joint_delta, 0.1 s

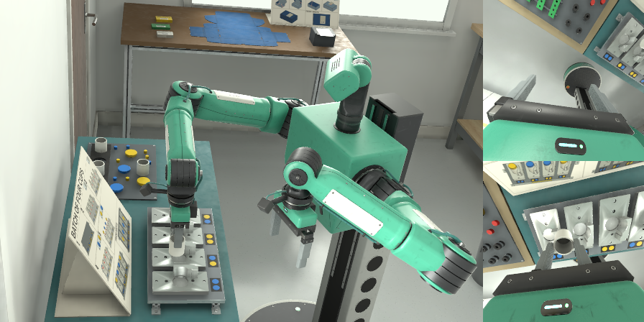R joints 105 7 -98 80 -74 87 -90, 600 61 152, -1 -1 -100, -34 -94 1, 41. L joints 128 65 -95 106 -66 113 -135, 474 381 336, 0 0 -100, 0 -100 0, 110. Torso joints 589. Camera 1174 1302 1228, -44 -74 -51, -89 45 12

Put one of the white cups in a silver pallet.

R490443503442495499499490 L500499500500501500501500
